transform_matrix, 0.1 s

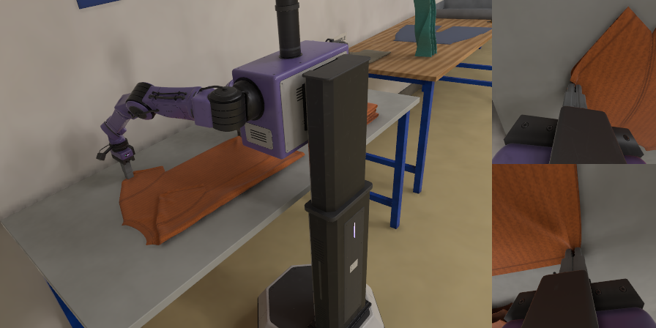R 517 -165 815, 0 0 -100, 100 -2 0, 5. L 644 342 815, 1 0 -100, -100 0 -1, 1. Base. Camera -687 837 1557, 67 -55 -50, -69 -71 -13
right matrix: 0.019 1.000 0.002 0.517 1.000 -0.019 0.003 -0.165 0.003 0.002 -1.000 0.815; gripper: 0.005
left matrix: 0.001 -1.000 0.013 0.644 -1.000 -0.001 0.000 0.342 0.000 -0.013 -1.000 0.815; gripper: 0.001
base: 0.000 0.000 0.000

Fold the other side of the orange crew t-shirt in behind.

right matrix: 0.020 1.000 0.000 0.517 1.000 -0.020 0.000 -0.165 0.000 0.000 -1.000 0.810; gripper: 0.007
left matrix: 0.001 -1.000 0.008 0.644 -1.000 -0.001 -0.001 0.342 0.001 -0.008 -1.000 0.813; gripper: 0.000
